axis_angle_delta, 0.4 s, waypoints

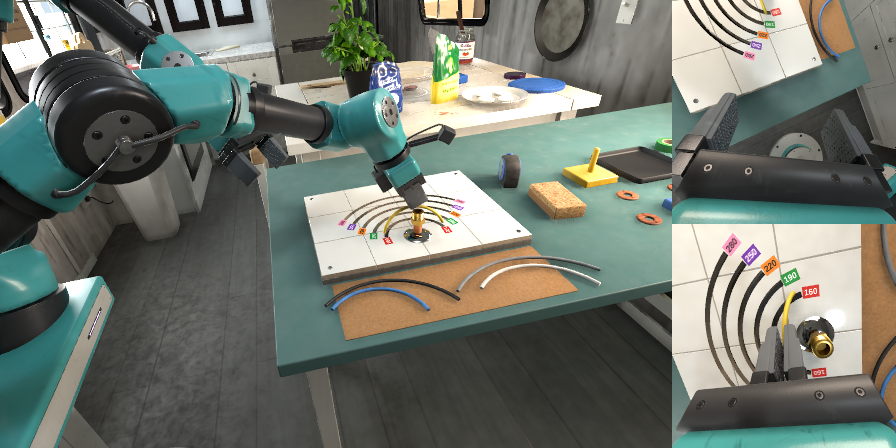R 836 60 963, 44 -2 -90, -5 -100 0, 5. L 566 144 1049, 51 -46 -73, -56 -82 12, 94. Camera 572 -525 1327, 14 83 -54, 97 -23 -10

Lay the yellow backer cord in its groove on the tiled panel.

right position: 0.1 1.6 -2.1; gripper: 0.7
